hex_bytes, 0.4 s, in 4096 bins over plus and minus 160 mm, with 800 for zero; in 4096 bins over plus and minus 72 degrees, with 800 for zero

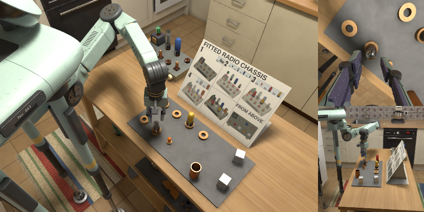R -12 788 590, 0 100 0, 100 0 -5, 36. Base. Camera 908, 0 77 63, 100 0 0

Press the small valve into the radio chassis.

7F18008DA7FF8007E2B2D800800800
